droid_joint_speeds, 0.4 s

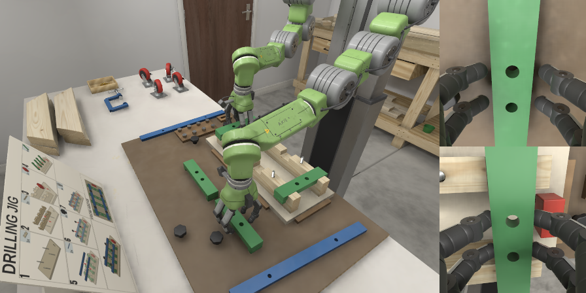R joints -25 -25 93 32 127 129 -113, 453 -56 964, 0 -12 -99, 1 -99 12, 31, tips 19 -23 146, 18 24 146, -18 24 146, -18 -24 146. L joints 6 45 15 26 33 -104 27, 667 257 900, 0 0 -100, -100 0 0, 48, tips 18 32 147, 18 -32 146, -18 -32 146, -18 32 147. Torso joints 793. Base. Camera 920 598 1481, -40 -68 -61, -86 52 -1

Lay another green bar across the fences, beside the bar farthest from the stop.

[0.07, -0.05, -0.05, 0.12, 0.20, -0.09, 0.02, 0.87, 0.000, 0.000, 0.000, 0.000, 0.000, 0.000, 0.000, 0.000, 0.000, 0.000, 0.000, 0.000, 0.00, 0.02, -0.02, -0.01, 0.00, 0.01, -0.01, 0.61, 0.000, 0.000, 0.000, 0.000, 0.000, 0.000, 0.000, 0.000, 0.000, 0.000, 0.000, 0.000, 0.000, 0.000, 0.000, 0.000]
